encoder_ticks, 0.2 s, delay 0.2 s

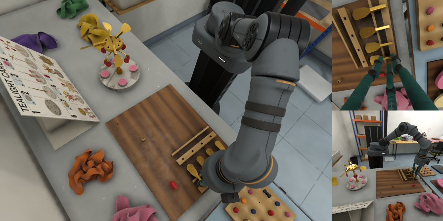R joints -45 8 49 76 -18 64 -7, 530 382 75, 1 -1 -100, -45 89 -1, 28. Torso joints 714. Base. Camera 708 310 700, -35 -29 -89, -75 66 8
1533,2139,2600,2918,1841,2781,1974,28,714,0,0,2048

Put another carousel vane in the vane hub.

1532,2141,2614,2925,1849,2755,1981,28,714,0,0,2048
